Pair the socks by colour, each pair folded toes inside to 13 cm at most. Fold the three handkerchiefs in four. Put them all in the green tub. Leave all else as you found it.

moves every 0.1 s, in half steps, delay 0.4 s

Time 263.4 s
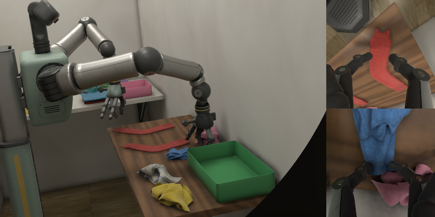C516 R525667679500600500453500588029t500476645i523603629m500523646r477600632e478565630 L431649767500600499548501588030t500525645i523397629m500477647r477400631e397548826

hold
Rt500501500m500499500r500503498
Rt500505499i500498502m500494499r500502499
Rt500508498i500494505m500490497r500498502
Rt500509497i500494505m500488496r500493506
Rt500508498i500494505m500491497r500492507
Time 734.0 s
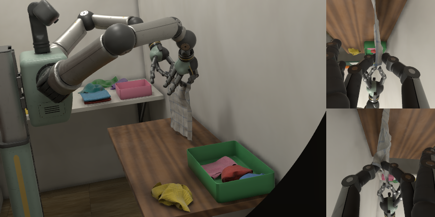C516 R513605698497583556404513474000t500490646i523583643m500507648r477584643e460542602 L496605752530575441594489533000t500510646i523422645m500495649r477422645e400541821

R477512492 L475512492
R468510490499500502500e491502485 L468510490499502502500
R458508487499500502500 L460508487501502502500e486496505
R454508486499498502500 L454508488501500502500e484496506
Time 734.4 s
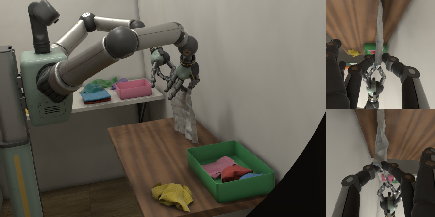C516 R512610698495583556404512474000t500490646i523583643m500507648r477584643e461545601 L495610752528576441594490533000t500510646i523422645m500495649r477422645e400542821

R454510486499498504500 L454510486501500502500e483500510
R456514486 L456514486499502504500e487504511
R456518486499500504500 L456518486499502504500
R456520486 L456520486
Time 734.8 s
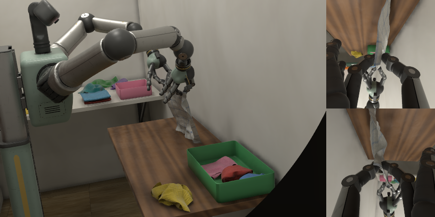C516 R505613696493583556404511473000t500490646i523583643m500507648r477584643e458546596 L488613750527576441594491532000t500510646i523422645m500495649r477422645e396542823

R456522486499498502500 L456522486501500502500
R458524487499498504500 L458524487
R460528487 L462528488501502502500
R462532488 L461532490501502504500
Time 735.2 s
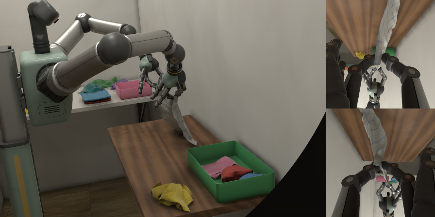C516 R495616693491583555404508473000t500490646i523583643m500507648r477584643e455548590 L479616747525577441595494531000t500510646i523422645m500495649r477422645e392543826

R464532489499498502500e497532481 L463534490
R466532489499498504500 L466534489
R469534492 L471532491501500502500e501524513
R473534493499500502500 L473532493e506526508
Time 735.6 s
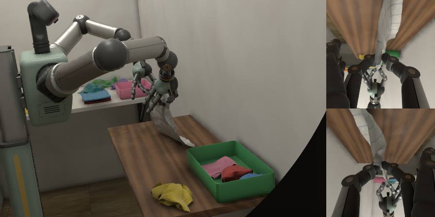C516 R487622690490583555404507472000t500490646i523583643m500507648r477584643e453553585 L470622744523578441595495531000t500510646i523422645m500495649r477422645e390546828

R477534494 L475534493
R479532493499500502500 L479534494499502502500
R481532493499498502500 L481532493
R485530496 L485528494
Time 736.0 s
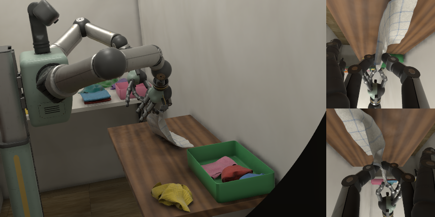C516 R480629688488583554404505471000t500490646i523583643m500507648r477584643e452558582 L463629742522578442595497531000t500510646i523422645m500495649r477422645e390551830

R488518497499500502500 L490518497502500501500
hold
hold
hold
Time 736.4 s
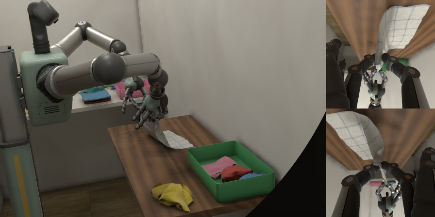C516 R476637687486583554405503470000t500490646i523583643m500507648r477584643e452561581 L459637740520579442595498530000t500510646i523422645m500495649r477422645e391554831

hold
hold
R498498501
hold
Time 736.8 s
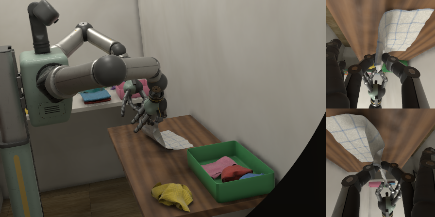C516 R475638686486583554404503471000t500490646i523583643m500507648r477584643e452562581 L459638740520579442595498530000t500510646i523422645m500495649r477422645e392554831

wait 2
R504502501 L499502502499500502500
R512504503499500504500 L503506503497500503500
R515506506498500506500 L508508502497500505500
R517508506498500506500 L512510503498500506500
R519512505498500506500 L514514504498500508500
R523514506498500508500 L513516505498500508500
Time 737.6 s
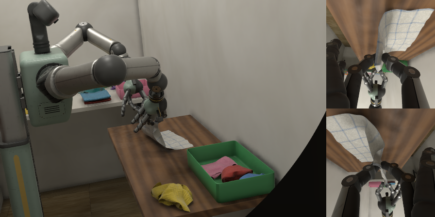C516 R476639687485583554404502471000t500490646i523583643m500507648r477584643e453562582 L459639741519579442595499530000t500510646i523422645m500495649r477422645e392555831

R525516507496500509500 L517518506498500508500
R527518507496500509500 L519520507497500510500
R529522508497500510500 L521522506495500511500
R531526508497500512500 L523524506495498511500
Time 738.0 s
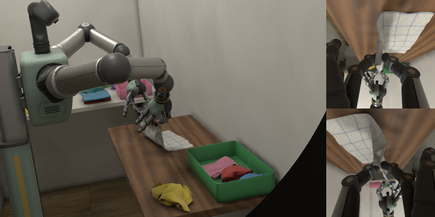C516 R480641688481583553404497471000t500490646i523583643m500507648r477584643e457561587 L462642741515579440595504530000t500510646i523422645m500495649r477422645e396556830

R533530509495500511500 L525526508497498512500
R535532509495502511500 L529528509496500514500e541512478
R533532509497502512500 L529530508496500514500e541514478
R531532508497500510500 L529530508497500512500e539520479
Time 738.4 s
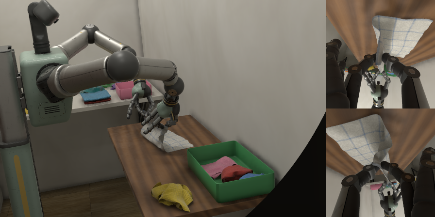C516 R487646689474582551405489471000t500490646i523583643m500507648r477584643e463562594 L466647742509578438595512530000t500510646i523422645m500495649r477422645e402559827

R531530508496500509500 L527528507497500510500e537520479
R529528508496500509500 L527526507496500507500e535520478
R525526507498500508500 L525526508496500507500
R523524506498500506500 L523524508498500508500
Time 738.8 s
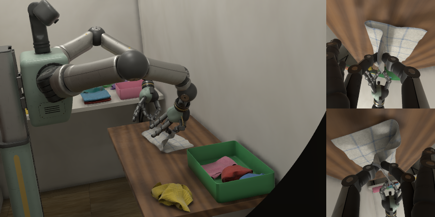C516 R494653691467581549407479472000t500490646i523583643m500507648r477584643e470564604 L473653744502577436593522530000t500510646i523422645m500495649r477422645e410562823

R521520506499500504500 L519520505
R519518505 L518518503499500502500
R515516504 L515516504
R511512505498500501500 L514512504
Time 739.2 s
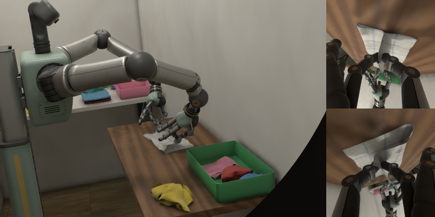C516 R501659693461579547408471472000t500490646i523583643m500507648r477584643e474567613 L479659746496575434591529529000t500510646i523422645m500495649r477422645e416566819

R510510503 L509510504500498500500
R508508502 L507508504
L504504501500500500500
hold
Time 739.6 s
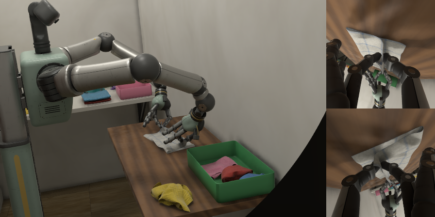C516 R505663694459579546409470472000t500490646i523583643m500507648r477584643e476569619 L483663747495575434591531528000t500510646i523422645m500495649r477422645e420569816

hold
hold
hold
R501498502 L499498502499500502500
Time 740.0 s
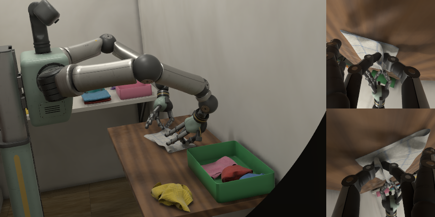C516 R507665694459579546409469472000t500490646i523583643m500507648r477584643e477570621 L485665747495575434590532529000t500510646i523422645m500495649r477422645e421570815

R503500503 L499498502499500504500
R508500502 L501500502498500506500
R508500502501500498500 L503500503498500508500
R509500504 L503500503496500507500
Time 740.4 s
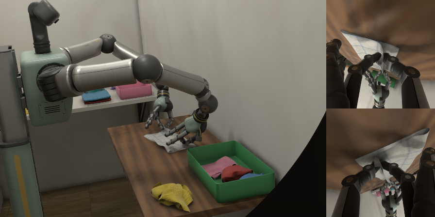C516 R507665695459579546409469472000t500490646i523583643m500507648r477584643e477570621 L485665747494575434590532529000t500510646i523422645m500495649r477422645e421570815

R509498504 L501500502497500505500
R508498502501500498500 L501500502498500506500
R504500501 L501500502
L500500500499500502500
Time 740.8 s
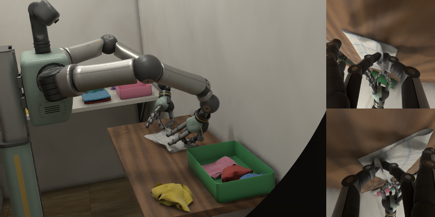C516 R509665695459579546409470472000t500490646i523583643m500507648r477584643e478571623 L485665748491573433589537528000t500510646i523422645m500495649r477422645e423571813

hold
hold
R500496500503500497500t500512495i500507495m500483492 L498498501501500498500m500518491
R502496501503500495500t500510496m500486494 L499498502501500496500t500491496i500493497m500514493r500494497
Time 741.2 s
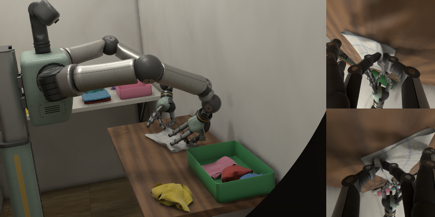C516 R511666696460579546409470472000t500490646i523583643m500507648r477584643e478571624 L486665748488572432587540528000t500510646i523422645m500495649r477422645e424572812

R502496501502500494500t500503498i500514490m500496497r500510493 L502496501501500496500t500497498i500486492m500504496r500483491
R502498501502500492500i500519486m500498498r500515489 L504496501501500496500t500497499i500477485m500501498r500481488
R504498501502500492500t500499499m500502499r500515489 L505498503503500495500t500501499i500483488m500497498r500485490
R506496502502500492500t500494499m500506499 L505498503503500495500t500505500i500489491m500494498r500489492
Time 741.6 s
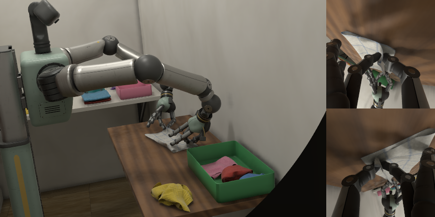C516 R511665696462579547408472471000t500490646i523584643m500507648r477584643e478571623 L486666748489573432588539527000t500510646i523421645m500495649r477421644e424572812

R505496503503500488500t500489499i500504496m500510498r500506495 L508496502502500492500t500510500m500490498
R505496503504500486500i500503497m500509499r500504497 L509496504503500490500t500510500m500490500
R510494503505500487500t500494500m500506500r500504497 L509494504503500490500t500507500m500494501
R512494503505500489500i500503498m500502501 L509494504503500490500t500503500r500498498
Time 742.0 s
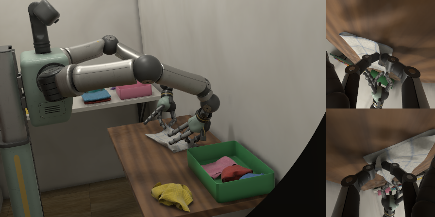C516 R513665696466581548407478471003t500489645i523600631m500510647r477596635e477571621 L488665749491574433589536528002t500511645i523400631m500491647r477400631e424571812

R512494503503500488500r500504496 L511496505503500490500
R510494503503500488500i500502498r500503497 L511496507502500492500t500501500
R507486498501500490500 L504488507502498494500
R502478492500498492500t500499500m500501500 L498480508502498494500m500499500
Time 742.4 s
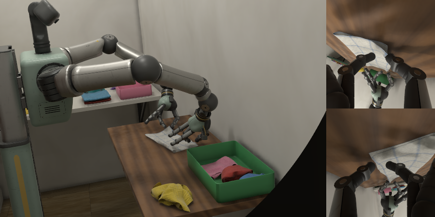C516 R515665697473582551405488471020t500481645i523601631m500518646r477599632e476570617 L490665750497576435591529528020t500519645i523398629m500482647r477399631e423570813

R499470489499496489500 L494472509504500493500
R497468487499494489500t500499500 L493470511504500493500t500501500
R497464487499494487500t500499500m500501500 L491468512502500492500
R496464491497492487500t500498500m500502500 L490466514502500492500e479490517
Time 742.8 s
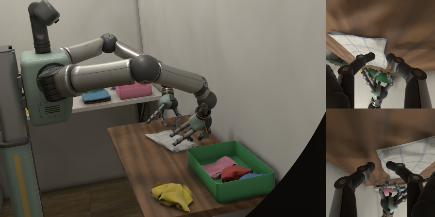C516 R517662697479583551405495470020t500480645i523602629m500518647r477602629e475568615 L492663751501576436593524530021t500520645i523398629m500482647r477399631e421569814

R495466495498488485500e495486495 L489464518502500492500t500501500m500499500e477490517
R492470498495482486500e498494499 L487462519502500492500e475484518
R492472500495476486500t500499500m500501500 L478462519504502493500t500502500m500498500
R489470501493470486500t500498500m500501500 L470462519503502495500t500501500m500499500
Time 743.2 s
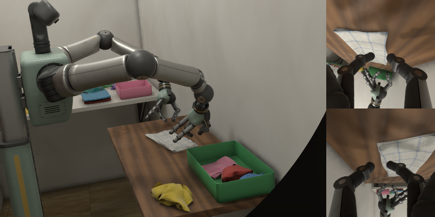C516 R517655694485586549406504465023t500479645i523602629m500520647r477602629e473563611 L491656754505578437594518530022t500521645i523398629m500481647r477399631e417565818

R485470502491468485500m500502500 L462462517503500497500t500502500m500498500
R482470506493468486500 L454462517503500497500t500501500m500499500
R480472507493466486500t500498500m500502500 L444462516503500495500t500502500m500499500
R478474507493466486500e500476523 L438464515503500495500t500501500e440498532
